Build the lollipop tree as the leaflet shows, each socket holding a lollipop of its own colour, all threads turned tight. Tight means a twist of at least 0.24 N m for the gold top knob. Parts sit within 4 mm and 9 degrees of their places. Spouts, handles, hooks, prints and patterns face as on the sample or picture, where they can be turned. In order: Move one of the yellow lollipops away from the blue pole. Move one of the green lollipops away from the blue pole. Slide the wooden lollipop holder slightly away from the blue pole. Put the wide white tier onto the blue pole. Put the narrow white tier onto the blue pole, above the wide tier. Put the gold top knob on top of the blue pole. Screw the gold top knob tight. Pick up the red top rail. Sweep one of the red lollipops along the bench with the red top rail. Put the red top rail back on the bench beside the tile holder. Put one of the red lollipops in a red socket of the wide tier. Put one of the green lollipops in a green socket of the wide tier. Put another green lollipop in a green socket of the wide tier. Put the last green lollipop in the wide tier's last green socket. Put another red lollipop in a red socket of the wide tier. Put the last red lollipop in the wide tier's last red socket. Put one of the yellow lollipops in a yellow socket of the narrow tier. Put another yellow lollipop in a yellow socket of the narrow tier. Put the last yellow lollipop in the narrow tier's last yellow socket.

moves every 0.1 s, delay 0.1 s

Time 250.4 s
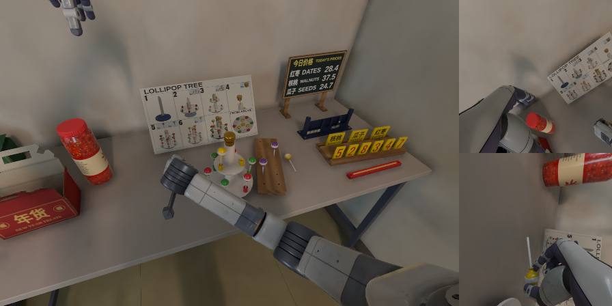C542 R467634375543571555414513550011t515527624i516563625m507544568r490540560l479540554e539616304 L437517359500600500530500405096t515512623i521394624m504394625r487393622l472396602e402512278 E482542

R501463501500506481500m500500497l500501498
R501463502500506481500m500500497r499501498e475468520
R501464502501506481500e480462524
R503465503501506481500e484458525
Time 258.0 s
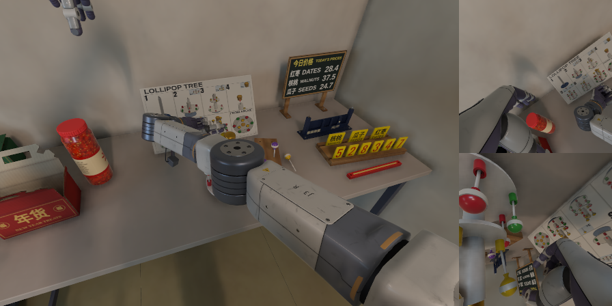C542 R495606402597499524485575564024t515520624i515574626m506544573r490541565l479539560e504570318 L437517359500600500530500405096t515512623i521394624m504394625r487393622l472396602e402512278 E482542

R515495512503506518500m500500501
R517496511503507518500e532491519
R518496512504508518500
R518496511504509517500
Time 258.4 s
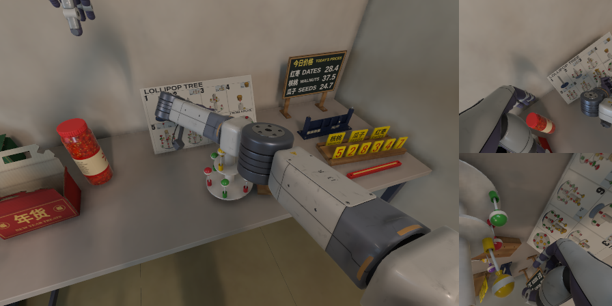C542 R502605406596524515472567569023t515520624i515574626m506544574r490540566l479539560e517566326 L437517359500600500530500405096t515512623i521394624m504394625r487393622l472396602e402512278 E482542

R518497510504509517500
R520497510505509517500
R520497509505509517500
R521498509505510516500
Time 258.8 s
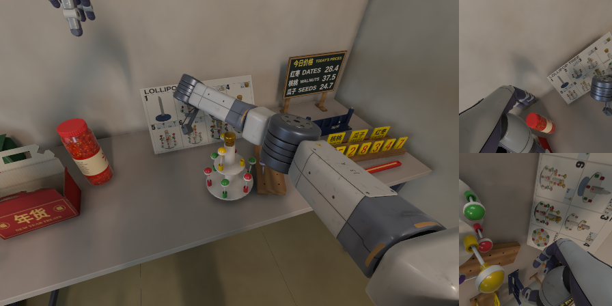C542 R509605410589546506467554577023t515520624i515574626m506544574r490540566l479539560e530565331 L437518359500600500530500405096t515512623i521394624m504394625r487393622l472396602e402512278 E482542

R521498509505510516500
R521498508506511515500
R521498508506511515500
R521498507506511515500
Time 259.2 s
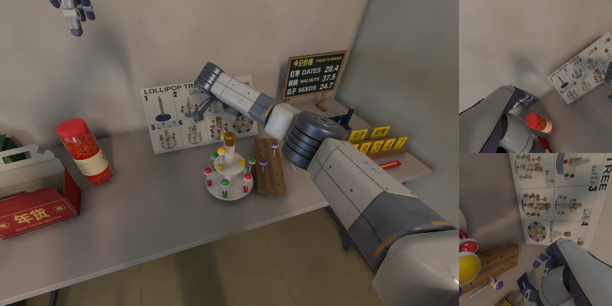C542 R517604413576565498469540586023t515520624i515574626m506544574r490540566l479539560e542565334 L437518359500600500530500405096t515512623i521394624m504394625r487393622l472396602e402512278 E482542

R521499507506511514500
R522499507506512514500
R522500506506512514500
R523500506507512514500
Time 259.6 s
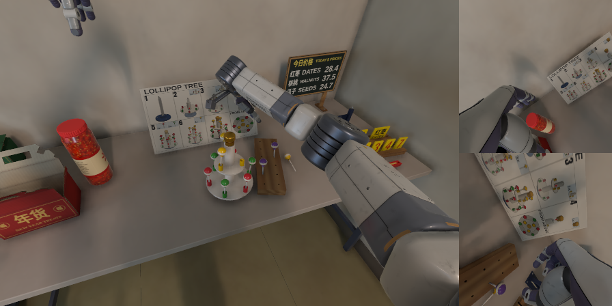C542 R526604416560580493477526594023t515520624i515574626m506544574r490540566l479539560e553567334 L437518359500600500530500405096t515512623i521394624m504394625r487393622l472396602e402512278 E482542

R522501506507512514500
R523502505506513513500
R523503504506513513500
R522504503506513513500
